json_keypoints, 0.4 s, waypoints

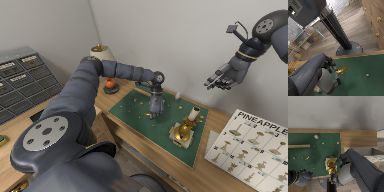R 550 49 341, -53 44 -72, 63 -36 -69, 16, tips 15 25 124, 15 68 125, 7 44 74, -10 41 66, -21 39 59. L 412 233 105, 3 4 -100, 81 58 5, 0, tips 18 -35 106, 20 -53 108, 7 -43 68, -10 -41 61, -22 -40 55. Base. Camera 114 52 616, 55 44 -71, 63 -78 0
{"right": {"points": [613.9, -4.2, 428.1, 538.4, 54.9, 353.7, 560.9, 42.1, 329.2], "thumb": [14.6, 25.3, 124.1], "index": [15.4, 67.8, 125.2], "middle": [6.5, 44.0, 73.8], "ring": [-9.7, 40.5, 65.7], "little": [-21.3, 39.0, 59.4]}, "left": {"points": [407.6, 227.5, 225.2, 419.8, 238.4, 105.9, 403.6, 226.7, 104.8], "thumb": [17.7, -35.3, 105.8], "index": [19.7, -53.0, 108.0], "middle": [6.8, -43.5, 68.4], "ring": [-9.8, -41.1, 61.1], "little": [-21.7, -40.3, 55.3]}, "base": [0.0, 0.0, 0.000]}

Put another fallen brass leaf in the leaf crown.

{"right": {"points": [613.6, -4.3, 428.3, 538.2, 54.8, 353.9, 560.6, 42.0, 329.6], "thumb": [14.8, 25.2, 124.1], "index": [15.3, 68.0, 125.2], "middle": [6.5, 44.0, 73.9], "ring": [-9.8, 40.6, 65.1], "little": [-20.9, 39.0, 58.8]}, "left": {"points": [423.2, 214.6, 233.2, 422.4, 231.7, 114.0, 410.2, 215.9, 113.5], "thumb": [18.1, -37.0, 105.3], "index": [19.9, -51.1, 107.0], "middle": [6.7, -43.4, 69.0], "ring": [-9.9, -41.2, 60.9], "little": [-21.4, -40.3, 55.2]}}
